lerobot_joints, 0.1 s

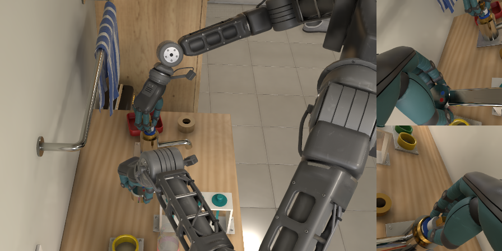R joints 50 28 -74 70 88 -46 -49, 551 -59 127, -2 2 -100, 24 97 2, 16, tips 16 31 124, 24 61 126, 6 62 125, -10 42 57. L joints -1 57 -26 123 39 -54 16, 430 236 207, 0 0 -100, -88 47 0, 36, tips 16 -20 124, 24 -70 125, 6 -70 125, -10 -43 56. Torso joints 701. Base. Camera 60 919 1155, 26 -68 -68, -91 -40 5
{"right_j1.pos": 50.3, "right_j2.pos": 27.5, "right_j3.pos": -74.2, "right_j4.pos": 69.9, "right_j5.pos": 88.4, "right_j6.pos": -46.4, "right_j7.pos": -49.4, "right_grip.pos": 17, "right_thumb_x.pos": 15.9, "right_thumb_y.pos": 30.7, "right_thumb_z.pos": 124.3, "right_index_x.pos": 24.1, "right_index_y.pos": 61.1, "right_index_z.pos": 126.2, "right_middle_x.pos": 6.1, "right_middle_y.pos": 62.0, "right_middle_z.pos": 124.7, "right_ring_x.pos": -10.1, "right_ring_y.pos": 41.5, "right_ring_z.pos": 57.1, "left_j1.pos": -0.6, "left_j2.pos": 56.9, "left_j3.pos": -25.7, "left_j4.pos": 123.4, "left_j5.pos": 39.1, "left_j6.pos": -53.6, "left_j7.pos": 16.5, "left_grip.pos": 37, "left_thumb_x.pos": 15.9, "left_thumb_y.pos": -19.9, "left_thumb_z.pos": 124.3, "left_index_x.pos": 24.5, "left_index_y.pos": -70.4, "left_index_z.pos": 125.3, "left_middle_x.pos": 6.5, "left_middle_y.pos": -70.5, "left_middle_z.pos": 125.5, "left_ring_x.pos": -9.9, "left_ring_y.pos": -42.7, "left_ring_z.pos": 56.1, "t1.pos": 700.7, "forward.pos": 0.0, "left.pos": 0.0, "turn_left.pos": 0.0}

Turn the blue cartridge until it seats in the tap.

{"right_j1.pos": 50.0, "right_j2.pos": 27.1, "right_j3.pos": -74.1, "right_j4.pos": 69.0, "right_j5.pos": 88.8, "right_j6.pos": -46.5, "right_j7.pos": -50.7, "right_grip.pos": 1, "right_thumb_x.pos": 17.5, "right_thumb_y.pos": 46.3, "right_thumb_z.pos": 119.4, "right_index_x.pos": 22.0, "right_index_y.pos": 50.7, "right_index_z.pos": 122.8, "right_middle_x.pos": 6.0, "right_middle_y.pos": 56.5, "right_middle_z.pos": 122.6, "right_ring_x.pos": -10.1, "right_ring_y.pos": 41.9, "right_ring_z.pos": 56.6, "left_j1.pos": -0.6, "left_j2.pos": 57.0, "left_j3.pos": -25.6, "left_j4.pos": 123.5, "left_j5.pos": 39.2, "left_j6.pos": -53.6, "left_j7.pos": 16.5, "left_grip.pos": 21, "left_thumb_x.pos": 19.6, "left_thumb_y.pos": -54.1, "left_thumb_z.pos": 113.3, "left_index_x.pos": 21.1, "left_index_y.pos": -51.8, "left_index_z.pos": 119.6, "left_middle_x.pos": 6.6, "left_middle_y.pos": -54.3, "left_middle_z.pos": 119.5, "left_ring_x.pos": -9.8, "left_ring_y.pos": -42.0, "left_ring_z.pos": 55.7, "t1.pos": 700.7, "forward.pos": -0.1, "left.pos": 0.2, "turn_left.pos": 0.0}
